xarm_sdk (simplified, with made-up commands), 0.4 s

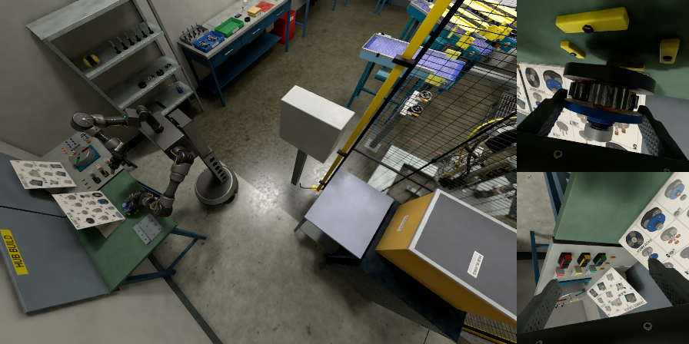R 491 -227 1101, 59 -39 -71, 69 69 20, 110. L 657 -3 933, 81 -41 -43, 45 89 0, 87. Base. Camera 82 1108 2245, -25 -35 -90, -69 72 -9
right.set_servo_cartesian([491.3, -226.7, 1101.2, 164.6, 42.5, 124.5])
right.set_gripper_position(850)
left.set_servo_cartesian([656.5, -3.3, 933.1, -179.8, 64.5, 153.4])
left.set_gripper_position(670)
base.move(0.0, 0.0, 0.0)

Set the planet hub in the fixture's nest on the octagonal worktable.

right.set_servo_cartesian([489.7, -226.7, 1101.9, 164.5, 42.5, 124.4])
left.set_servo_cartesian([653.2, -3.5, 938.3, -179.6, 65.5, 153.6])
left.set_gripper_position(509)
base.move(0.1, 0.0, 0.0)
